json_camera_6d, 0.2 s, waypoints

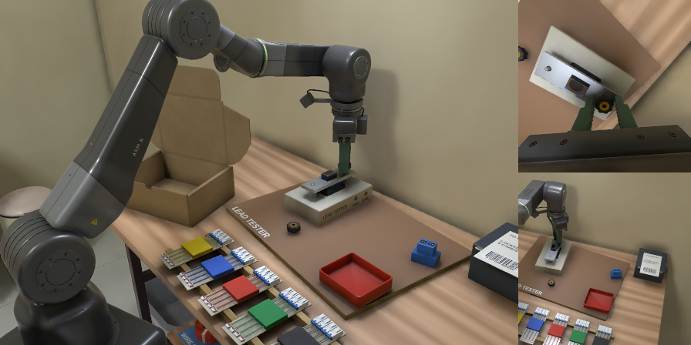R 192 -20 1116, 4 90 43, 23 -43 87, 33. Camera 573, -5 -90 -43
{"arm": {"position": [0.192, -0.020, 1.116], "rotation": [-0.972, -0.062, 0.228, 0.232, -0.430, 0.873], "gripper": 0.033}}

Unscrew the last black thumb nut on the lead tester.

{"arm": {"position": [0.192, -0.019, 1.116], "rotation": [-0.462, -0.365, 0.808, 0.886, -0.236, 0.400], "gripper": 0.033}}
